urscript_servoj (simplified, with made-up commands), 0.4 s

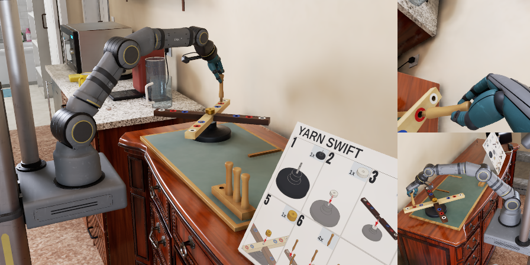R joints -17 36 4 57 2 41 -34, 643 223 186, 29 -17 -94, 68 73 8, 3, tips 13 29 104, 13 52 105, 5 38 53. Torso joints 592. Base. Camera -118 -1275 565, 38 86 -33, 91 -41 -2
servoj([-0.3050, 0.6330, 0.0733, 0.9998, 0.0424, 0.7221, -0.6006])
rq_move(244)
set_thumb([0.013, 0.029, 0.104])
set_index([0.013, 0.052, 0.105])
set_middle([0.005, 0.038, 0.053])
set_torso([0.592])
set_base([0.000, 0.000, 0.0000])

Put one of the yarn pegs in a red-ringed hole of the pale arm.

servoj([-0.3038, 0.6245, 0.0741, 1.0214, 0.0429, 0.7089, -0.6014])
rq_move(255)
set_thumb([0.013, 0.037, 0.102])
set_index([0.014, 0.044, 0.103])
